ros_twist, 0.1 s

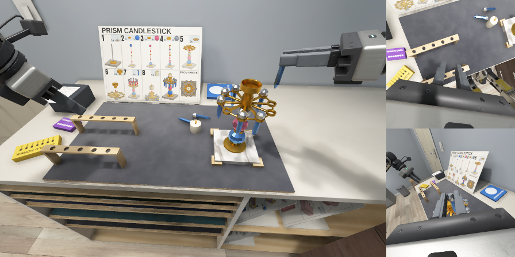R 451 -162 296, 49 84 -26, 86 -51 -2, 18. L 407 296 191, 36 -22 -90, -52 -85 0, 24. Base. Head 3 44. Camera 122 5 412, 72 4 -69, 6 -100 0

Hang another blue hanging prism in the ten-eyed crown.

right_twist: {linear: {x: 0.004, y: -0.026, z: -0.113}, angular: {x: 0.00, y: 0.00, z: 0.00}}
right_gripper: {position: 0.010}
left_twist: {linear: {x: 0.000, y: 0.000, z: 0.000}, angular: {x: 0.00, y: 0.00, z: 0.00}}
left_gripper: {position: 0.024}
cmd_vel: {linear: {x: 0.000, y: 0.000}, angular: {z: 0.00}}
head: {pan: 0.00, tilt: 0.00}
